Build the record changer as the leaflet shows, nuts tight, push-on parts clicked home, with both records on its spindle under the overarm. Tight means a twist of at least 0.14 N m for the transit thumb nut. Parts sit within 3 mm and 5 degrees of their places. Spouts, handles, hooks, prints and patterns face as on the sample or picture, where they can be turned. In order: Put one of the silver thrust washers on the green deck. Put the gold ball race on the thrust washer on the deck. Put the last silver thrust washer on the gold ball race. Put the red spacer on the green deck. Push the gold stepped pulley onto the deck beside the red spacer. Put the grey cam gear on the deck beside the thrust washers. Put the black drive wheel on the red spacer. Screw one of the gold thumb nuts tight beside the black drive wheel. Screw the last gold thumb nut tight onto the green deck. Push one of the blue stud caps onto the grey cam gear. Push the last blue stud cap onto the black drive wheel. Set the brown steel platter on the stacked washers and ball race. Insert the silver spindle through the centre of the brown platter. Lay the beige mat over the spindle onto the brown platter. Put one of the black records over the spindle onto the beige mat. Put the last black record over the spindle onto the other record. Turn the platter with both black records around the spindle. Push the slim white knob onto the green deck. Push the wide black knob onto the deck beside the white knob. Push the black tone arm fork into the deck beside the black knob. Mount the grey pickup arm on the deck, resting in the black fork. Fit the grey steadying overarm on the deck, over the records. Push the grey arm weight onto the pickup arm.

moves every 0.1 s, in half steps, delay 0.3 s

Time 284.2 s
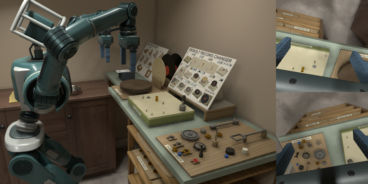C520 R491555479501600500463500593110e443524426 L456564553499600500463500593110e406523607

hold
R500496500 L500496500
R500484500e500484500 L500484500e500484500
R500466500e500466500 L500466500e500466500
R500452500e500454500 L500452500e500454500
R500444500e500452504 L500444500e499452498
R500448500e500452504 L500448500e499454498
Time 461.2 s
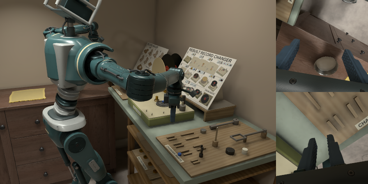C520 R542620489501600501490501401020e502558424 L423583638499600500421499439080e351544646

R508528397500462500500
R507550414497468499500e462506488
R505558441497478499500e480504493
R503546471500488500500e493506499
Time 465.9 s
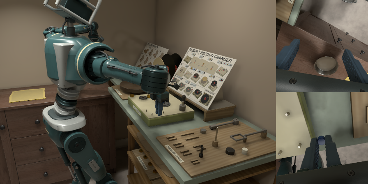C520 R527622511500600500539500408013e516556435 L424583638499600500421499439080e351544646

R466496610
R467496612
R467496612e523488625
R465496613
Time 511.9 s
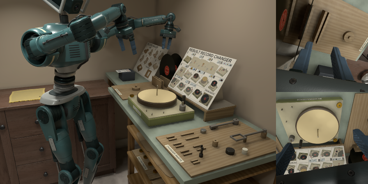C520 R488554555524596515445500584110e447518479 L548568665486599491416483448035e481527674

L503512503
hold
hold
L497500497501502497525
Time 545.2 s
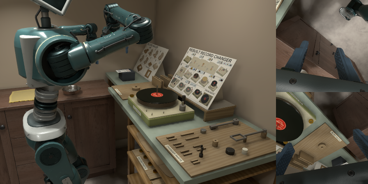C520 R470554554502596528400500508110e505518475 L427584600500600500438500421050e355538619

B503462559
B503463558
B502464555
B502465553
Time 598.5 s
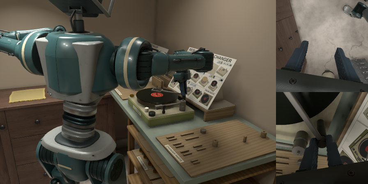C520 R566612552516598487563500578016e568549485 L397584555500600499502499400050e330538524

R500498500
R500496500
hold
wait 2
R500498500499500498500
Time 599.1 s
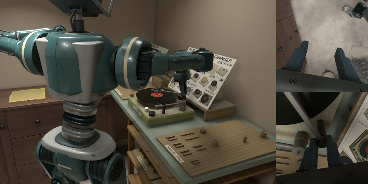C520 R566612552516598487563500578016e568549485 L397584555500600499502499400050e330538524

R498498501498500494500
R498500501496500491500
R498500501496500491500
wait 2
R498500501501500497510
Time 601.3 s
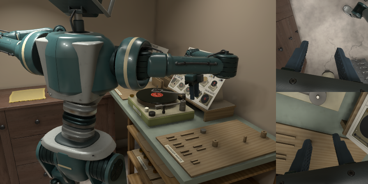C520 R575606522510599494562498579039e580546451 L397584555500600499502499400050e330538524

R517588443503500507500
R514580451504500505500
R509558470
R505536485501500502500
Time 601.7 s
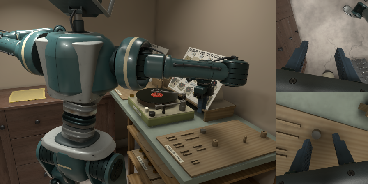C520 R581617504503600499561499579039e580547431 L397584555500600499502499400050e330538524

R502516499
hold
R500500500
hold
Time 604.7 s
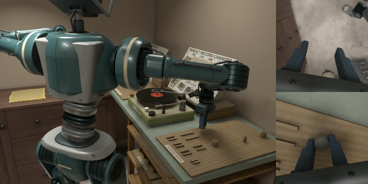C520 R581632500500600501561499579026e580549429 L397584555500600499502499400050e330538524

R461452577
R454474591
R452484597
R453488594
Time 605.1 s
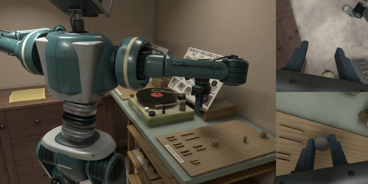C520 R576613510500600501561499579026e581546436 L397583555500600499502499400050e330538524

R457488583
R473492553
R488498523
hold
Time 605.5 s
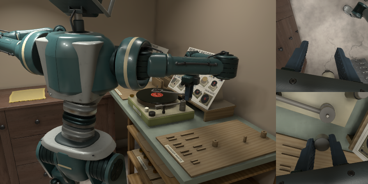C520 R566608530500600500561500579026e580547456 L397584555500600499502499400050e330538524

hold
R500500500
hold
R500502500
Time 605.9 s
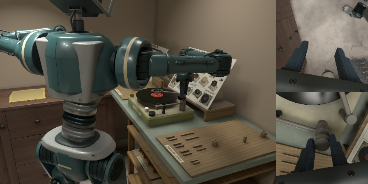C520 R562608537500600501561500579026e578547463 L397583555500600499502499400050e330538524

R500512500
R501520502
R501524502
R498522501
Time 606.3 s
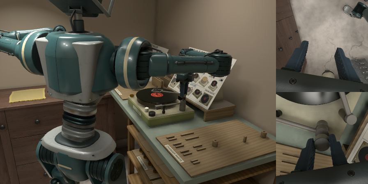C520 R562608537500600501561500579026e578547463 L397584555500600499502499400050e330538524

R498518501
R500512500
R500508500
hold
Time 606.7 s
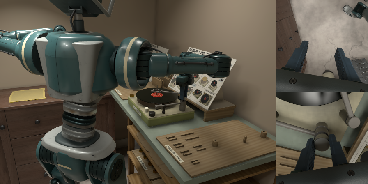C520 R562612537500600501561500579026e578549464 L397584555500600499502499400050e330538524

hold
R500502500500500500510
R500502500500500500509
hold
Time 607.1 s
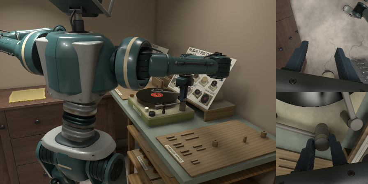C520 R562614537500600501561500579026e578550464 L397583555500600499502499400050e330538524

hold
R500494500
R502486499
R502480499
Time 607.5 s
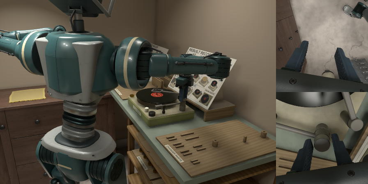C520 R562614537500600501561500579035e578550464 L397584555500600499502499400050e330538524

R500478500
R500482500
hold
R500498500
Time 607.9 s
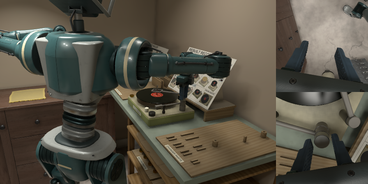C520 R563611537500600501561499579035e578549464 L397584555500600499502499400050e330538524

hold
R500500500500500500478
hold
hold
hold
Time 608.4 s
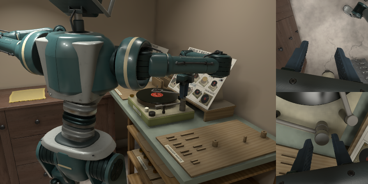C520 R563609537500600501561500579035e578548463 L397584555500600499502499400050e330538524

hold
hold
R500502500
R500506500
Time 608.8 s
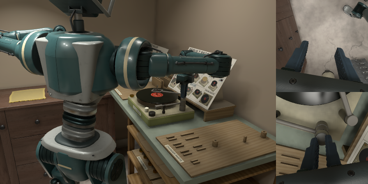C520 R563609537500600501561499579013e578548463 L397584555500600499502499400050e330538524

R500510500
R498510501
R498506501
hold
R500506500
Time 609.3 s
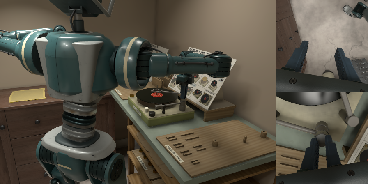C520 R563611537500600501561499579013e578549463 L397584555500600499502499400050e330538524

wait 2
R500510500
R500514500
R500522500
R500528500
R500532500
R500536500
R500538500
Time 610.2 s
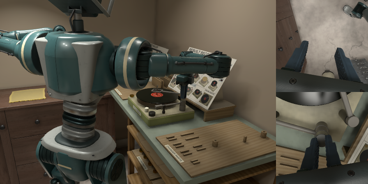C520 R562611537500600501561499579013e578549464 L397583555500600500502500400050e330538524

hold
hold
R500520500
R498506501e501492497
R490486507500498500500
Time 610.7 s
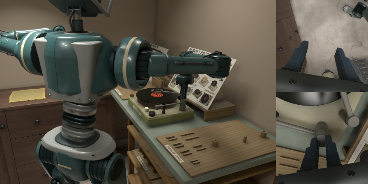C520 R563611537500600501561499579014e578549464 L397584554500600500502500400050e330538524

R478466514499498498500
R453448527498496496500
R432442540498494496500
R420442547498492496500
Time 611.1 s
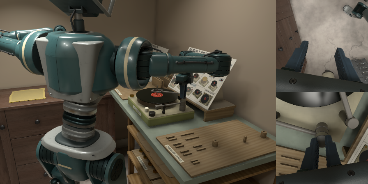C520 R561609538500600501560499580013e578548464 L398584555500600499502499400050e330538524

R420442547498494494540
R417440546498494494540
R418440548498492494540
R418440548496492495540
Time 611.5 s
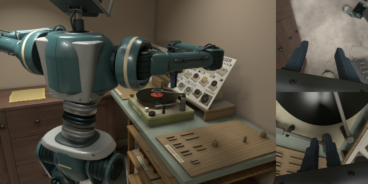C520 R547598546503600499557499582014e574544475 L397583555500600499502499400050e330538524

R418440548496492495540
R418440548498494496540
R418440548498494496540
R419442545498492494540e418448557
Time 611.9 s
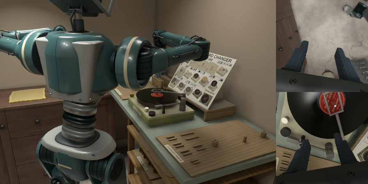C520 R530585556507600497552499585049e564538491 L397583555500600499502499400050e330538524

R421446544496492495538e412442548
R436454538498494496500e422456537
R453466527499496498500
R478484514
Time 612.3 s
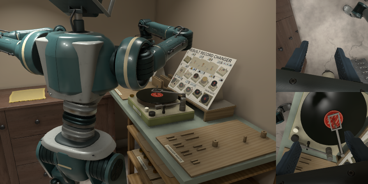C520 R513572566511599495548499588085e549530504 L397584555500600499502499400050e330538524

R493494505
hold
hold
hold
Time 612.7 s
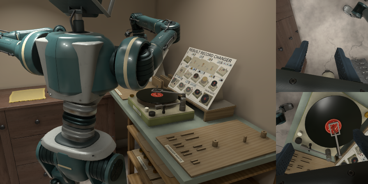C520 R505566571512599494546500589110e536523510 L397583555500600499502499400050e330538524

hold
hold
hold
hold
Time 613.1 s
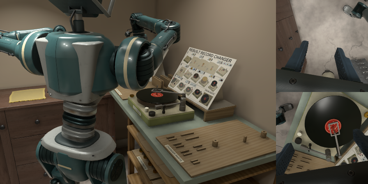C520 R505566571512599494546500589110e536523510 L397583555500600499502499400050e330538524

hold
hold
hold
hold
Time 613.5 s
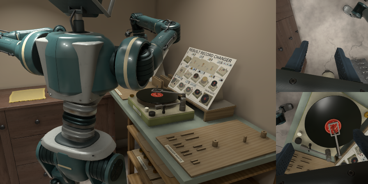C520 R505566571512599494546500589110e536523510 L397583555500600499502499400050e330538524

done
